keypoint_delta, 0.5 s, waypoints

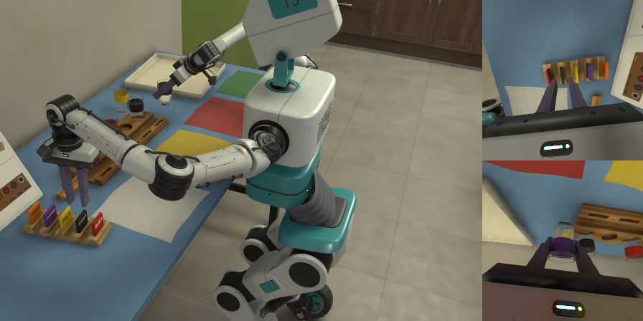R -251 859 1737, -66 71 25, -36 0 -93, 54. L -381 848 1079, 0 100 1, -98 0 21, 28. Base. Camera 961, 2 55 83, 100 -4 0

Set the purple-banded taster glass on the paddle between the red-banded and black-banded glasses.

R457497357497501490504500509 L500500500
